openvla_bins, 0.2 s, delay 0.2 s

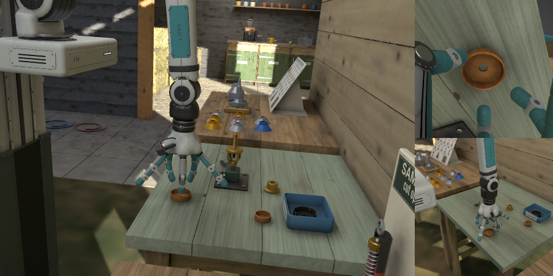R -71 120 1069, -6 95 29, -8 -30 95, 67, tips 0 -42 147, 111 -36 131, 24 34 147, -24 33 146, -113 -36 129. Base. Camera 483, 6 -95 -30

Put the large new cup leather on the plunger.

127 134 129 128 128 128 108 128 128 128 128 128 128 128 128 128 128 128 128 128 128 128 128 128 128
